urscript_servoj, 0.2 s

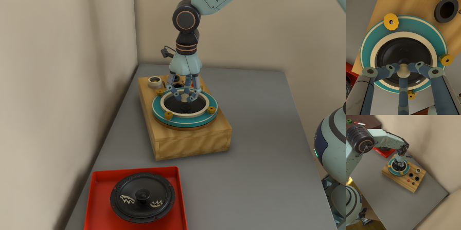R joints -8 32 94 -1 49 157, 528 70 148, 0 0 -100, -85 -52 0, 21, tips 0 -18 146, 16 9 145, -17 10 145. Torso joints 318. Base. Camera 318 918 688, 23 -78 -58, -96 -28 1
servoj([-0.1313, 0.5604, 1.6421, -0.0138, 0.8601, 2.7341])
rq_move(217)
set_thumb([0.000, -0.018, 0.146])
set_index([0.016, 0.009, 0.145])
set_middle([-0.017, 0.010, 0.145])
set_torso([0.318])
set_base([0.000, 0.000, 0.0000])

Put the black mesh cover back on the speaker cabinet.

servoj([-0.1311, 0.5722, 1.6432, -0.0151, 0.8476, 2.7353])
rq_move(244)
set_thumb([0.000, -0.002, 0.138])
set_index([-0.004, -0.003, 0.134])
set_middle([0.004, -0.002, 0.134])
set_base([0.000, 0.000, -0.0001])
